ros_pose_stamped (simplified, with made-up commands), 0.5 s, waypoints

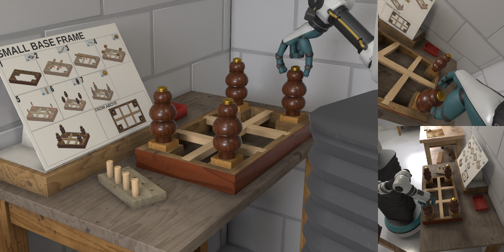R 560 -338 193, -1 0 -100, 99 17 -1, 57, tips 15 11 124, 24 82 125, 6 83 125, -10 40 66, -21 39 60. Base. Camera -409 822 566, 73 -59 -34, -63 -78 -1
pose: {position: {x: 0.5605, y: -0.3376, z: 0.1934}, orientation: {x: -0.645, y: -0.765, z: 0.003, w: 0.004}}
gripper: {position: 0.0567}
thumb: {thumb_x: 0.0150, thumb_y: 0.0110, thumb_z: 0.1241}
index: {index_x: 0.0236, index_y: 0.0824, index_z: 0.1253}
middle: {middle_x: 0.0061, middle_y: 0.0831, middle_z: 0.1249}
ring: {ring_x: -0.0097, ring_y: 0.0403, ring_z: 0.0661}
little: {little_x: -0.0209, little_y: 0.0393, little_z: 0.0597}
base: {forward: 0.0000, left: 0.0000, turn_left: 0.000}

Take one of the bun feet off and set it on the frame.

pose: {position: {x: 0.5606, y: -0.3369, z: 0.1854}, orientation: {x: -0.645, y: -0.764, z: 0.002, w: 0.003}}
gripper: {position: 0.0507}
thumb: {thumb_x: 0.0151, thumb_y: 0.0129, thumb_z: 0.1242}
index: {index_x: 0.0236, index_y: 0.0773, index_z: 0.1253}
middle: {middle_x: 0.0060, middle_y: 0.0784, middle_z: 0.1249}
ring: {ring_x: -0.0099, ring_y: 0.0402, ring_z: 0.0666}
little: {little_x: -0.0206, little_y: 0.0394, little_z: 0.0598}
